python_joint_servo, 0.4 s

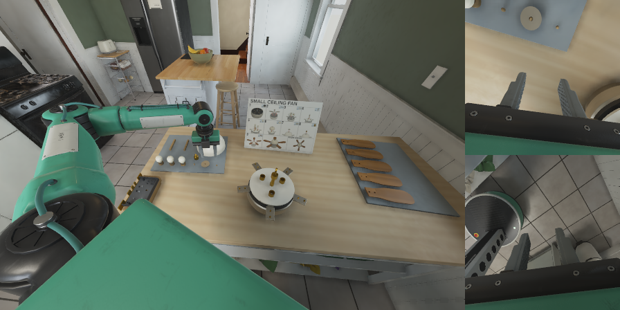R joints 91 122 -78 130 -82 100 10, 241 -563 301, 0 0 -100, -2 -100 0, 38. L joints 82 71 -90 113 85 -84 -105, 508 389 172, 0 0 -100, 55 -84 0, 49. Torso joints 743. Base. Head 30 45. Camera 123 40 676, 61 35 -71, 50 -87 0
right.servo_j([1.592, 2.128, -1.367, 2.275, -1.437, 1.740, 0.177])
right.gripper.move(0.038)
left.servo_j([1.428, 1.235, -1.568, 1.964, 1.478, -1.463, -1.829])
left.gripper.move(0.049)
torso.move(0.743)
base.move(0.000, 0.000, 0.000)
head.move(0.522, 0.786)

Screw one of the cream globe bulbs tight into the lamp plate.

right.servo_j([1.591, 2.128, -1.373, 2.276, -1.441, 1.735, 0.177])
left.servo_j([1.359, 1.382, -1.595, 1.834, 1.467, -1.350, -1.530])
torso.move(0.745)
